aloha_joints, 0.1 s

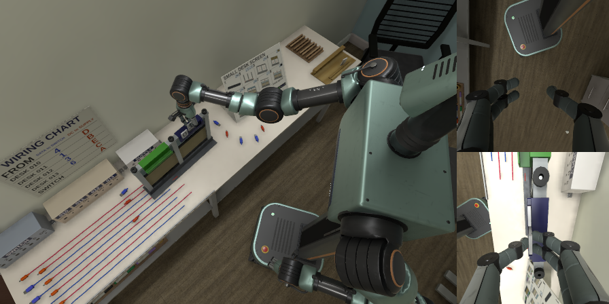R joints 51 -5 45 -4 -94 28, 664 -189 321, 4 -1 -100, 91 -42 4, 0, tips 0 -13 144, 12 5 146, -12 4 146. L joints -49 9 121 9 -74 -17, 127 257 134, -6 -4 -100, -93 36 4, 44, tips 0 31 145, 12 -30 147, -12 -30 147. Torso joints 928. Base. Camera 326 339 1271, 13 -42 -90, -96 -29 0
[-0.857, 0.158, 2.107, 0.157, -1.299, -0.297, 0.35, 0.000, 0.031, 0.145, 0.012, -0.030, 0.147, -0.012, -0.030, 0.147, 0.892, -0.091, 0.790, -0.074, -1.645, 0.496, 0.00, 0.000, -0.013, 0.144, 0.012, 0.005, 0.146, -0.012, 0.004, 0.146, 0.928, 0.000, 0.000, 0.000]

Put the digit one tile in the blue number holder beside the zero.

[-0.857, 0.158, 2.107, 0.157, -1.300, -0.297, 0.35, 0.000, 0.031, 0.145, 0.012, -0.030, 0.147, -0.012, -0.030, 0.147, 0.894, -0.090, 0.769, -0.074, -1.625, 0.498, 0.00, 0.000, 0.006, 0.135, 0.012, -0.008, 0.140, -0.012, -0.011, 0.138, 0.928, 0.000, 0.000, 0.000]
